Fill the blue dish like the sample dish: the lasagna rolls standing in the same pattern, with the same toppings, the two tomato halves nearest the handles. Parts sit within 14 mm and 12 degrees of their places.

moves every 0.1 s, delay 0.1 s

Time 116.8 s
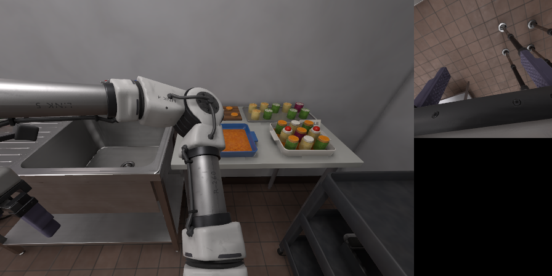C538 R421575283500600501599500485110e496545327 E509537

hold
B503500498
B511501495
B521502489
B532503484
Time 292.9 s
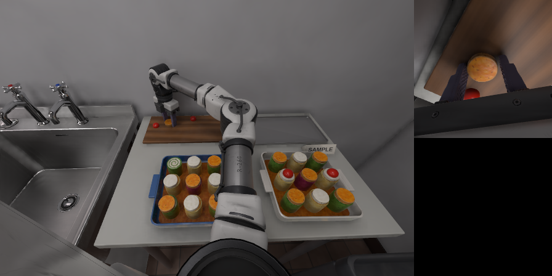C546 R457626399500600500577500436046e521571335 E522545

R500500500500500500497
hold
R500500500500500500497
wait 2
R500489500
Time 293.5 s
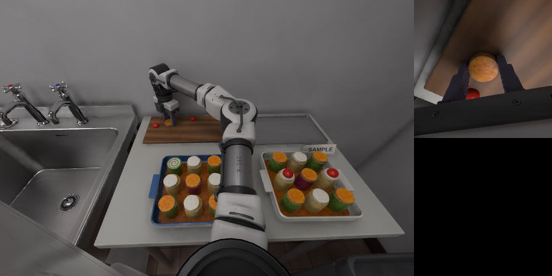C546 R457626399500600500577500436043e521571335 E522545

R501477498
R503466489
R505462479
R508467467
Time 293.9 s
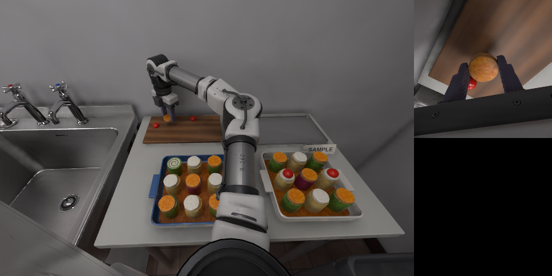C546 R457615396500600501577501436043e523566334 E522545

R510475457
R512484451
R513491449
R512496448
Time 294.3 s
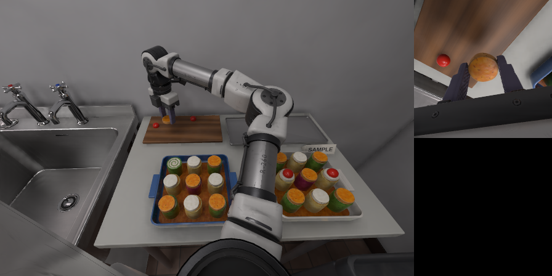C546 R462606377500600501577501436043e536559329 E522545

R512498448
R512499448
R513500448
R512501448
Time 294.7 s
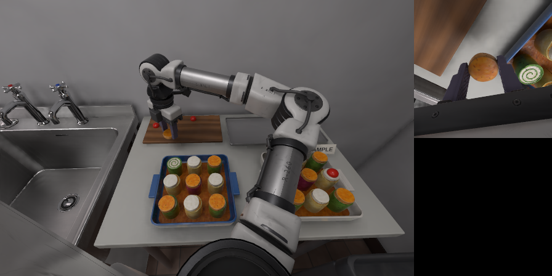C546 R467605355500600501577500436043e550556322 E522545

R512503449
R510505457
R507506467
R503505482
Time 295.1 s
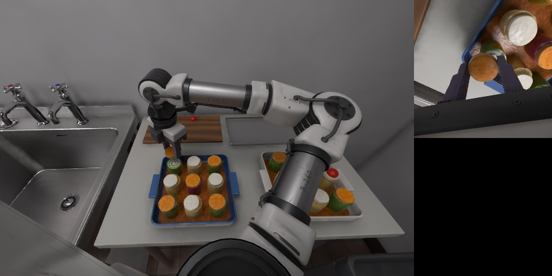C546 R472607335500600501577500436043e560555315 E522545

R501502494
hold
hold
R500508500
R500516499
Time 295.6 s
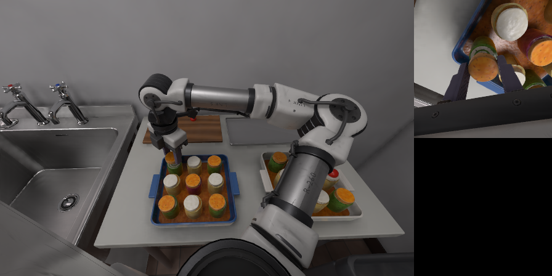C546 R473607332500600500577500436043e562555314 E522545

R499516499
R499510499
R499504500
R500501500
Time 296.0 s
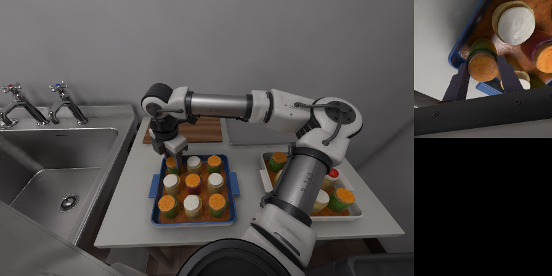C546 R473613332500600500577500436043e562558314 E522545

hold
hold
R500500500500500501518
hold
R500500500500500500500
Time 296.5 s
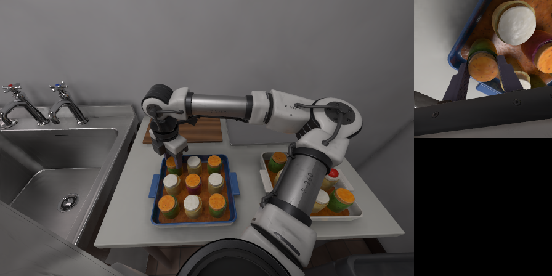C546 R473614332500600500577500436043e562558314 E522545

hold
hold
hold
hold
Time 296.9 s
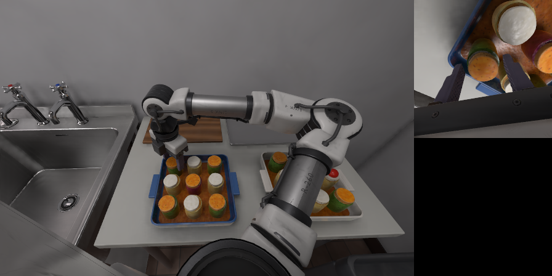C546 R473614332500600500577500436060e562558314 E522545

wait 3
R499490503
R496482508
R489485523
R481493537
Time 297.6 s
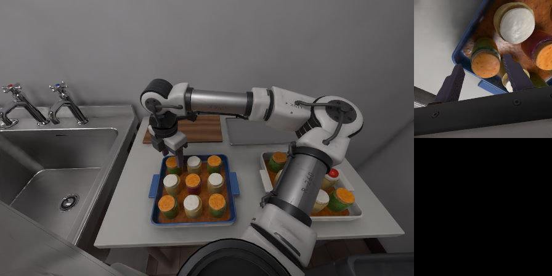C546 R472610334500600500577500436061e561556315 E522545

R478498544
R477499545
R477500545
R477501545
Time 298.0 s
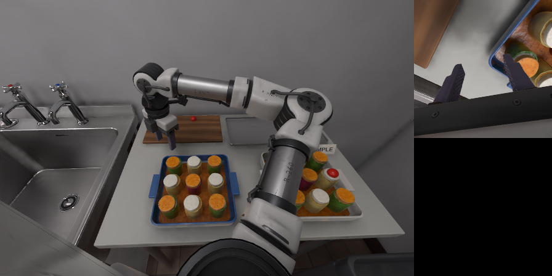C546 R464608348500600500577500436061e549557322 E522545

R478501546
R478502545
R477503545
R477506545
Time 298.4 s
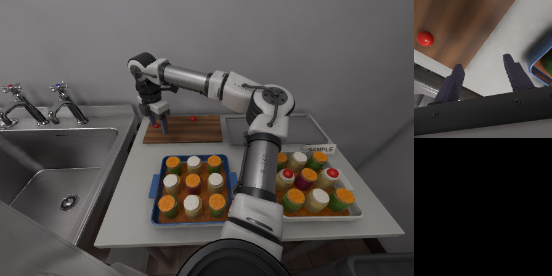C546 R453607370500600499577500436061e534558329 E522545

R478510544501500499500
R479514542
R484519532
R490522520
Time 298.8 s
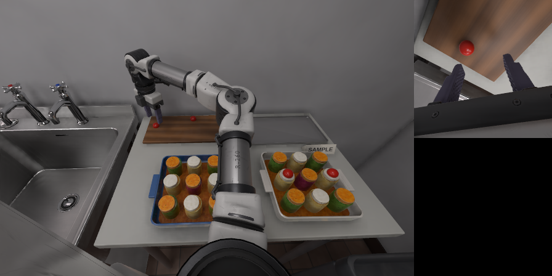C546 R444611389500600499577499436061e515562334 E522545

R496515510
R498505503
hold
hold
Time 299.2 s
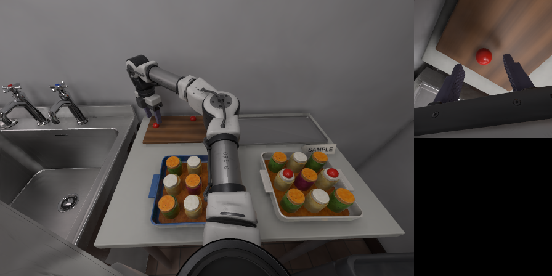C546 R441617394500600500577500436061e510566335 E522545

R501508500500500500485
R501515500
R501518500
R501516500
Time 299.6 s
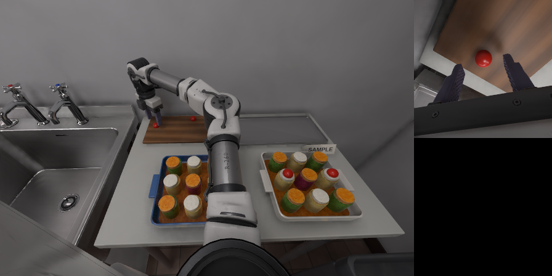C546 R441620394500600500577500436061e510567335 E522545

R501513500
R500508500
R500504500
hold
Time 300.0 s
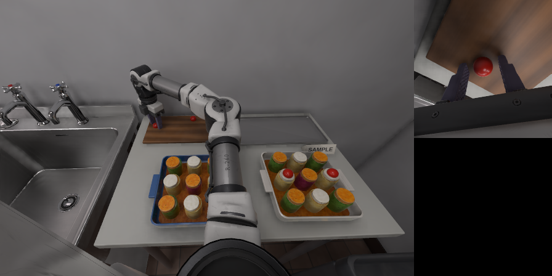C546 R442625394500600500577500436046e511570336 E522545

hold
R500500500500500500497
hold
hold
R500500500500500500497
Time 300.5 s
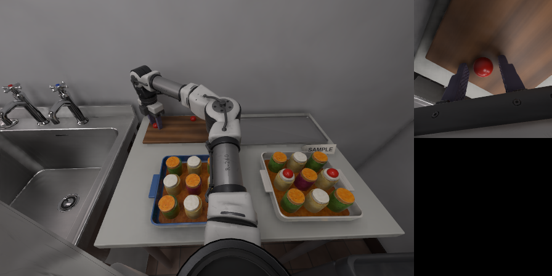C546 R441626394500600500577500436043e511570336 E522545

hold
R500500500500500500497
hold
R500500500500500500497
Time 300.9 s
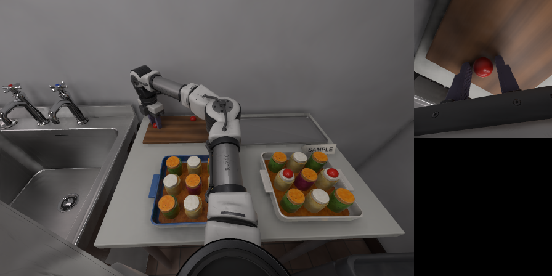C546 R441626394500600500577500436037e511570336 E522545

hold
R500500500500500500497
hold
R500500500500500500497
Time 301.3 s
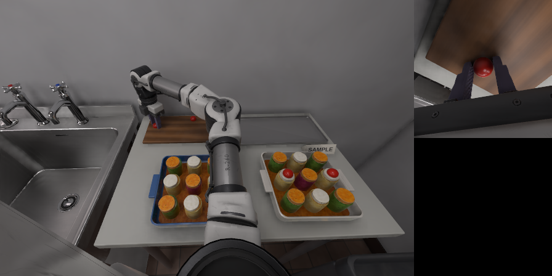C546 R442626394500600500577500436031e511570336 E522545

hold
R500500500500500500497
hold
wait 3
R500490499
